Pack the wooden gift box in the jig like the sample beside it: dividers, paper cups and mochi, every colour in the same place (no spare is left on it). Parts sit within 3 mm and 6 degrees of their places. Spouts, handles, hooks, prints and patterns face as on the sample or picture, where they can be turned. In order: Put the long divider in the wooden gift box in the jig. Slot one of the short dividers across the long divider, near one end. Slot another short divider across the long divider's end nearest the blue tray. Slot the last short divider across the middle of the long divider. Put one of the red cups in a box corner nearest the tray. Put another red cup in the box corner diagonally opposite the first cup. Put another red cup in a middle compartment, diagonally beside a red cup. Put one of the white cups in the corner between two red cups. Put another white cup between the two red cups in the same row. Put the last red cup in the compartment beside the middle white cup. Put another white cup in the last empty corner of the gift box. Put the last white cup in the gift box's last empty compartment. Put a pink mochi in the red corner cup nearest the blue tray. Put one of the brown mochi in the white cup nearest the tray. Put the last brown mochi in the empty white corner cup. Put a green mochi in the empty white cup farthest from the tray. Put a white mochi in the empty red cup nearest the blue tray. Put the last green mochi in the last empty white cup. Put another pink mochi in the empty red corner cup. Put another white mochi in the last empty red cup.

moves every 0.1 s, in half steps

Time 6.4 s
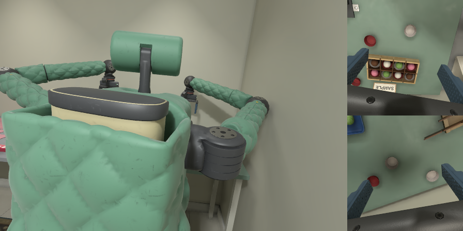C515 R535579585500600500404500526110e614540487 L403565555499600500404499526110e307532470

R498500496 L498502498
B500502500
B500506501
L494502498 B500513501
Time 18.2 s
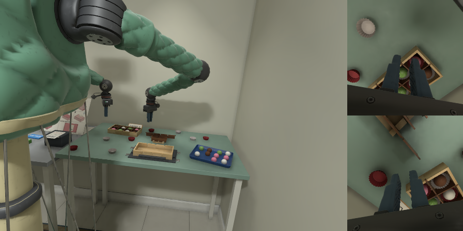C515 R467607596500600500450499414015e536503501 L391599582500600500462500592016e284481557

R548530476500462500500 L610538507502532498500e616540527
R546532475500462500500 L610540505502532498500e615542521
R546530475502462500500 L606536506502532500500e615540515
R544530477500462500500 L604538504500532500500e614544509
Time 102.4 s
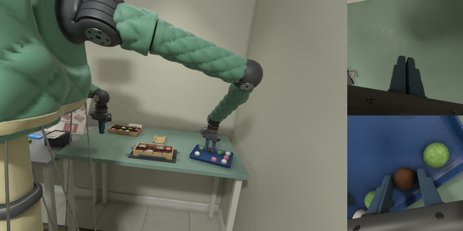C515 R575631541500600500435500576038e574501438 L404607518500600500410500544002e291509554

R498500498500500500497
R498500500500500500496
hold
hold
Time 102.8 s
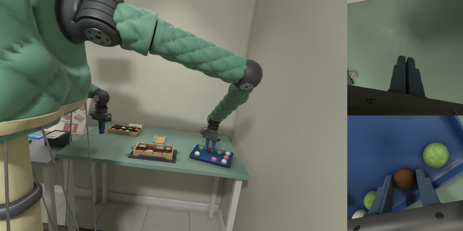C515 R575631541500600500434500576034e573502438 L404607518500600500410500544002e291509554

R498498498500500498497
hold
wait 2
R498500498
R498500498500500500497
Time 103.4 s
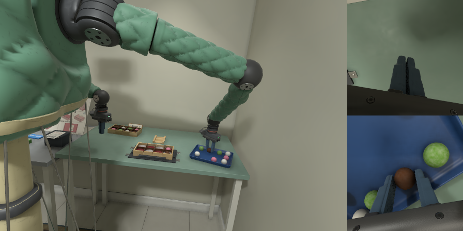C515 R575631541501600500434501576032e573501438 L404607518500600500410500544002e291509554

R498500496500500500496
R498498496500500500509
R498498498500500500497
R498498500500500500496
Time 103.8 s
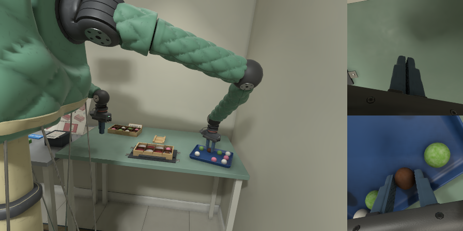C515 R575631541500600500434500576030e574501438 L404607518500600500410500544002e291509554

R498500500500500500509
R498500498500500500497
hold
R498498498500500500496
R498498498502500500509
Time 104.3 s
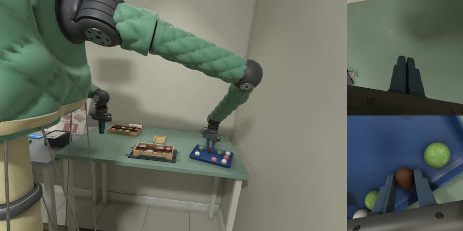C515 R575631541500600499435500576028e573502438 L404607518500600500410500544002e291509554

R498500498502500500509
hold
hold
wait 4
R498498498500500498509
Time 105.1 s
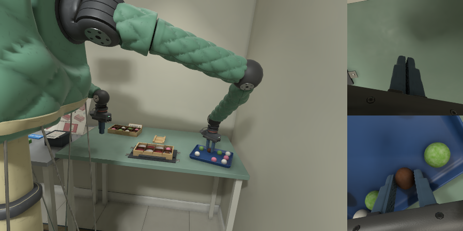C515 R575631540500600500435500576029e574502437 L404607518500600500410500544002e291509554

hold
hold
R496494500
R496488500
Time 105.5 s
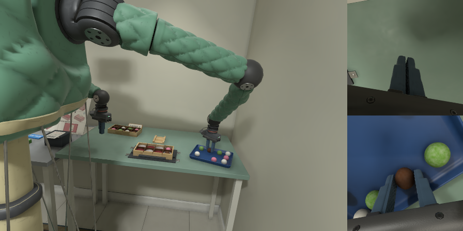C515 R575631540501600500434500576029e574501437 L404607518500600500410500544002e291509554

R498472498e501488510
R494458498
R476442496
R452438492
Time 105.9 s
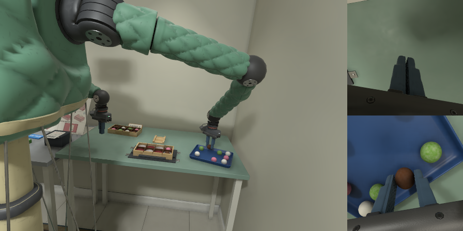C515 R573623540501600500435500576029e575497435 L404607518500600500410500544002e291509554

R425458490
R403486486
R389500485
R389504487e492510527
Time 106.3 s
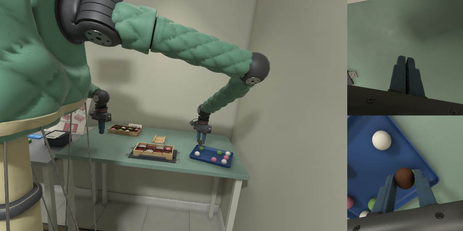C515 R555618538501600500435500576029e576495432 L404607518500600500410500544002e291509554

R389504485e492508529
R389502485e492510529
R389502485500500502500e490516531
R387502485
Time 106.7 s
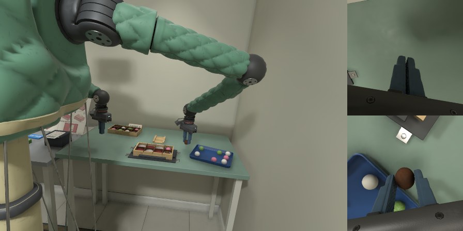C515 R535618536501600500435500576029e575497437 L404607518500600500410500544002e292509554

R391502486
R389502485
R391502486e482520547
R391502485
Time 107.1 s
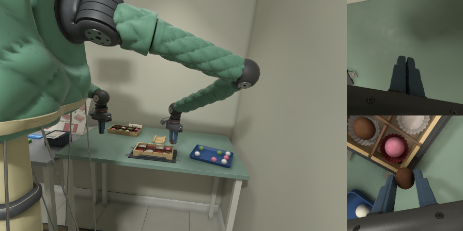C515 R509619533500600500435500576029e572501443 L404607518500600500410500544002e292509554

R389502487
R391502485
R391502486e472530554
R391502484e467530560
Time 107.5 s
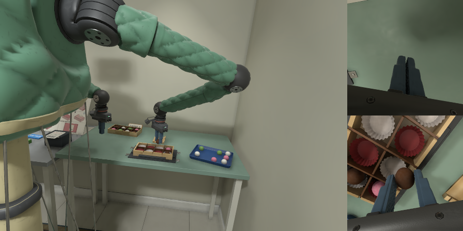C515 R486619530500600500435500576029e567507452 L404607518500600500410500544002e292509554

R395502486e465530559
R401502486e463532557
R423502490
R450502492
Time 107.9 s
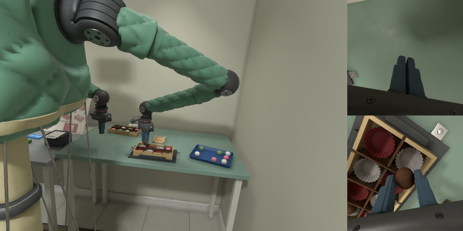C515 R467619528500600500435500576029e561513462 L404607518500600500410500544002e292509554

R478500496
hold
hold
hold
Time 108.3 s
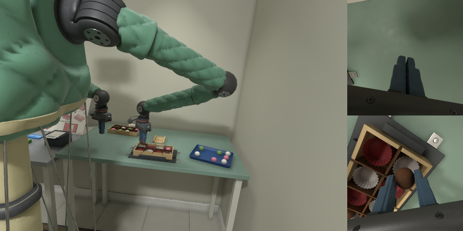C515 R464619527500600500435500576029e560514464 L404607518500600500410500544002e292509554

R496516500
R494530502
R496536500
R498530500
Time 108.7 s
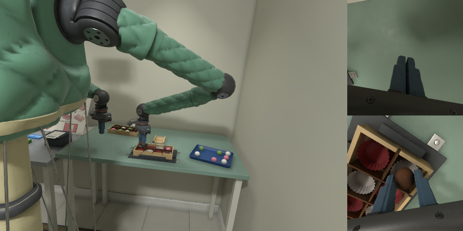C515 R464624528500600500435500576029e559517464 L404607518500600500410500544002e292509554

R500522498
R498514498500500500510
R498506498500500500504
R498502498
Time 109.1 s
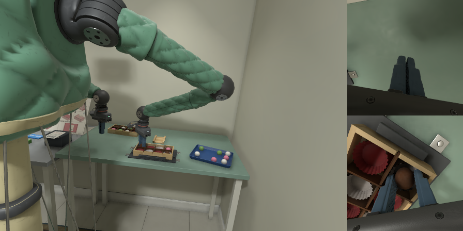C515 R464627528500600500435500576030e558519464 L404607518500600500410500544002e292509554

hold
hold
hold
R498472498e501482510
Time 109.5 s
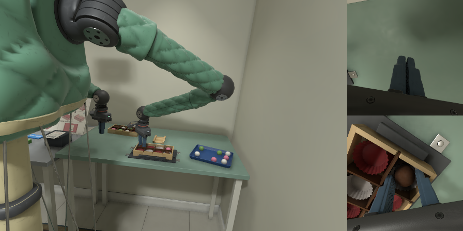C515 R464627528500600500435500576033e558519464 L404607518500600500410500544002e292509554

R502448498
R532446500
R566466501498500500505
R594484503e533460456
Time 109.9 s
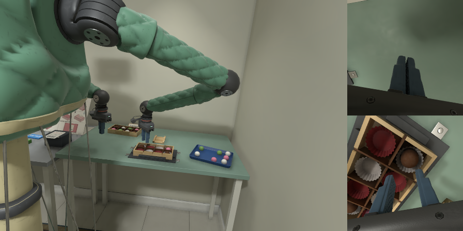C515 R469619528500600500434500576033e563512460 L404607518500600500410500544002e292509554

R604498504e532462454
R608506504e528468454
R604506504e524474456
R608504506e521474458
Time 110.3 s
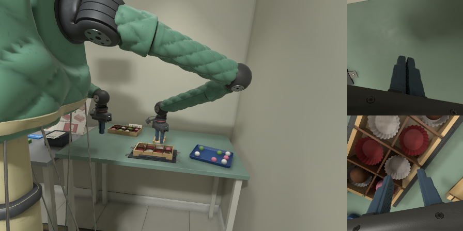C515 R493618529500600499434500576038e570504448 L404607518500600500410500544002e292509554

R608504504e519476459
R606504504e517476465
R608504504
R606504506
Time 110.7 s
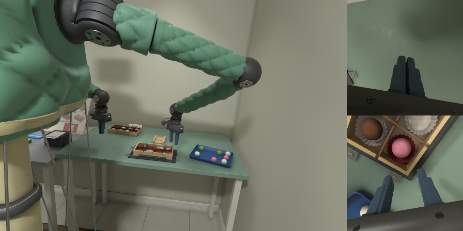C515 R513619530500600499435500576038e574499439 L404607518500600500410500544002e292509554

R608506502
R604506502
R608504504e505488486
R606504506e505486490
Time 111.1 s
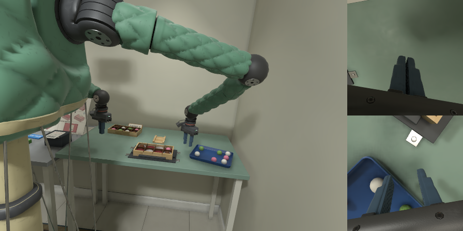C515 R539620532499600499435500576038e576496432 L404607518500600500410500544002e292509554

R606504504e502492496
R604506502e500500498
R606504504e500498502
R608504504
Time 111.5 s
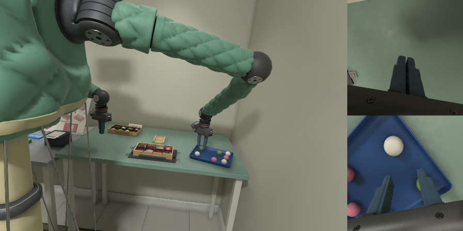C515 R562621533499600499435500576038e577494430 L404607518500600500410500544002e291509554

R608502504
R600504504
R596504503
R570502501
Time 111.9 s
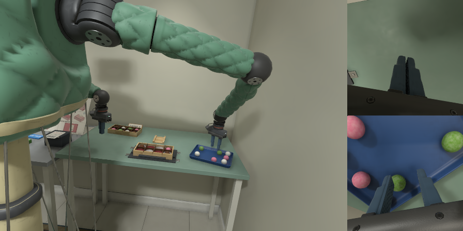C515 R584622534499600499435500576038e577495430 L404607518500600500410500544002e291509554

R544500501
R520500502
hold
hold
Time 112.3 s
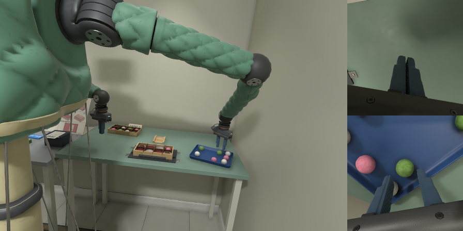C515 R590622535500600499435500576038e576496430 L404607518500600500410500544002e291509554

R496498498
hold
hold
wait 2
R496498498
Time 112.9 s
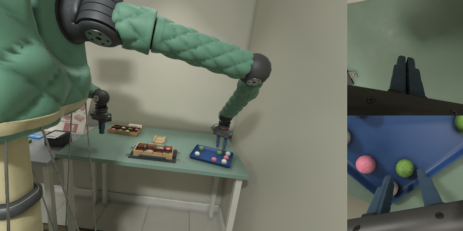C515 R590622535500600499435500576038e576496430 L404607518500600500410500544002e291509554

hold
hold
hold
R498516498502500498500e494510526
R498534498
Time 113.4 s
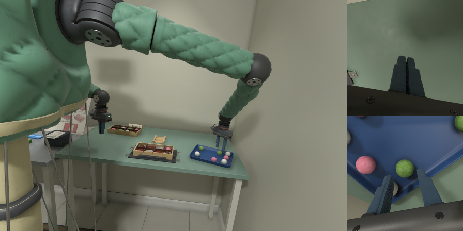C515 R590623534500600500435500576038e576496430 L404607518500600500410500544002e291509554

R496540498
R498534498
R498524496
R496514498
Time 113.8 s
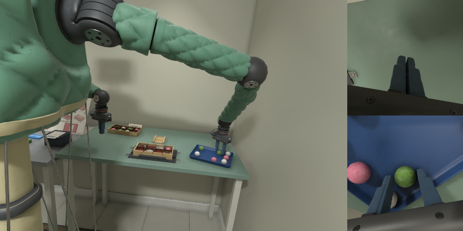C515 R590631534500600500435500576038e575499433 L404607518500600500410500544002e291509554

hold
hold
R498498498500500500497
R498500498500500500496
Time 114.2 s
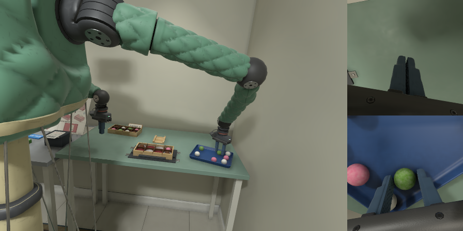C515 R590631534500600500435500576038e575500433 L404607518500600500410500544002e291509554

hold
R498500500500500500497
hold
hold
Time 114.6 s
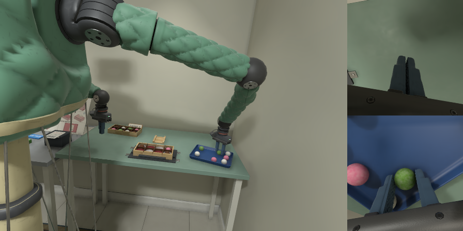C515 R590631534500600500434500576032e575500434 L404607518500600500410500544002e291509554

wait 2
R498498498500500500497
R498498498500500500496
R498500498500500500509
R498500498500500500497
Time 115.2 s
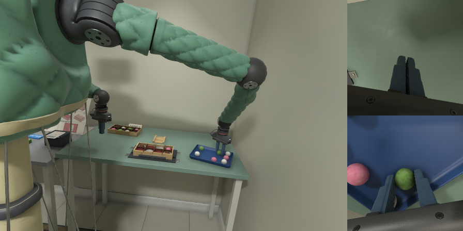C515 R590631534500600500434500576030e575500434 L404607518500600500410500544002e291509554

R498500498500500498496
R498498498500500498509
hold
R498500500500500500497
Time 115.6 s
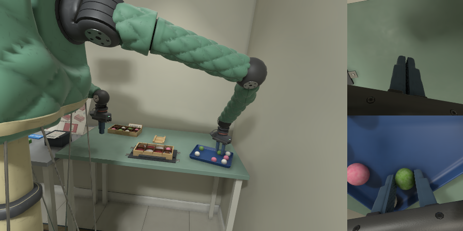C515 R590631534501600500434501576029e575500434 L404607518500600500410500544002e291509554

hold
hold
R496500498502500500509
hold
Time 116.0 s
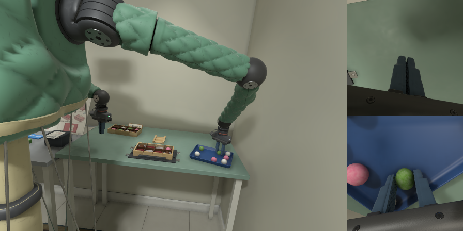C515 R590631534500600501435500576028e575500434 L404607518500600500410500544002e291509554

R498500498500500500497
R498500498500500500496
R498498498500500500509
hold
hold
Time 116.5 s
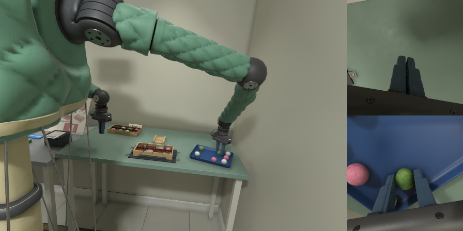C515 R590631534500600500434500576028e575500433 L404607518500600500410500544002e291509554

hold
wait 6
R498494498
R498488498
R498472498500500500496
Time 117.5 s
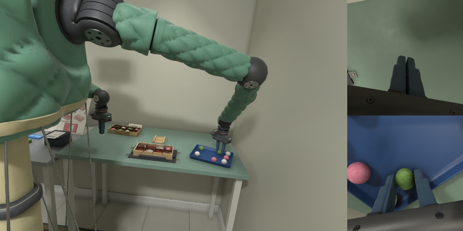C515 R590630534500600500435500576029e575499433 L404607518500600500410500544002e291509554

R492458497500500500509
R474442494
R451436488
R421458484e505480488
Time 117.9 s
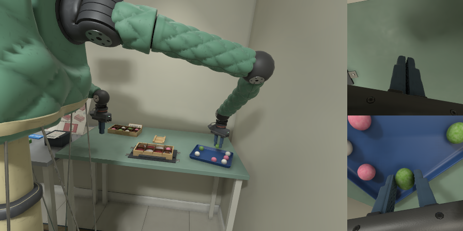C515 R583618533501600500435500576029e577494427 L404607518500600500410500544002e291509554

R399484480e502488502
R387500479
R387504477
R389504477
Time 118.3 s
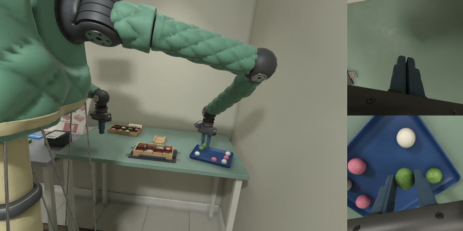C515 R561618529501600500435500576029e578492425 L404607518500600500410500544002e291509554

R387504477
R387502477
R385502477e494510524
R387500477e494510528
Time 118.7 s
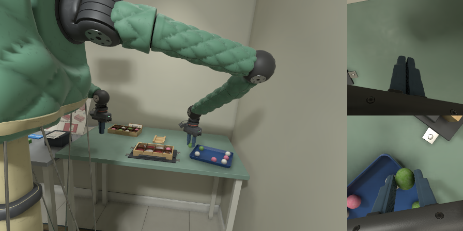C515 R537618524500600500435500576029e578494426 L404607518500600500410500544002e291509554

R389502477e492516531
R389504477e489524533
R387502479e489522537
R385502477e487526541
